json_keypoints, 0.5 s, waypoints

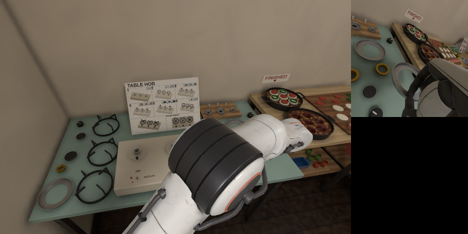R 420 -659 120, 1 -2 -100, 61 -79 3, 0, tips 24 55 154, 26 75 157, 9 64 89, -15 61 79, -31 60 72. Base. Camera 45 -148 762, 73 -15 -67, -20 -98 0
{"arm": {"points": [418.6, -656.2, 240.4, 414.1, -651.1, 120.2, 426.3, -667.0, 120.7], "thumb": [23.8, 55.4, 154.0], "index": [26.4, 74.9, 156.5], "middle": [9.3, 64.0, 89.1], "ring": [-14.5, 61.4, 79.3], "little": [-31.3, 60.0, 72.2]}, "base": [0.0, 0.0, 0.000]}

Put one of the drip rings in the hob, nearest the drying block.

{"arm": {"points": [449.5, -596.7, 259.5, 445.9, -591.5, 139.3, 454.4, -609.6, 139.9], "thumb": [25.5, 65.2, 149.6], "index": [27.8, 65.1, 151.0], "middle": [9.3, 64.1, 89.1], "ring": [-14.9, 61.9, 78.9], "little": [-30.7, 60.0, 72.2]}}
